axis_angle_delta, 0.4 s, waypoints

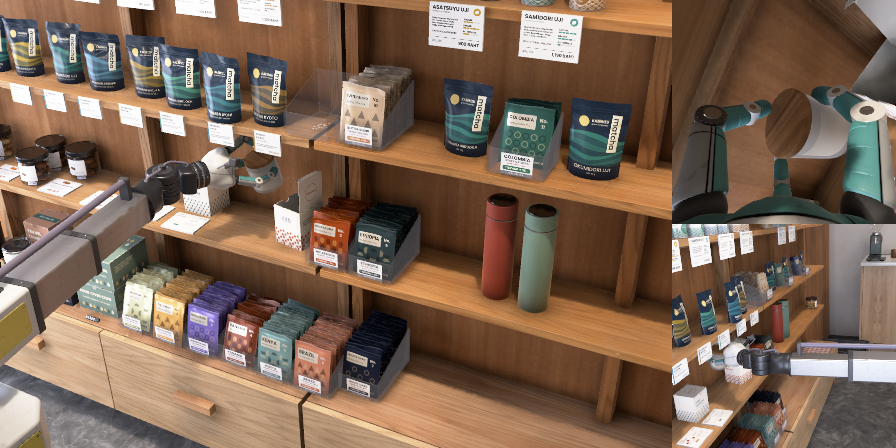R 51 975 178, 42 91 -4, -1 -3 -100, 58, tips 0 -25 143, 41 18 146, -38 16 145. Camera 1047 -436 955, -43 76 -49, 88 48 -3

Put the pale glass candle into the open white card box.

position: 6.6 -1.7 0.8; rotation: 0.06 -0.04 -1.00 27.1; gripper: 4.3; thumb: 0.0 0.0 0.0; index: -2.0 -0.6 -0.4; middle: 1.9 -0.5 -0.5
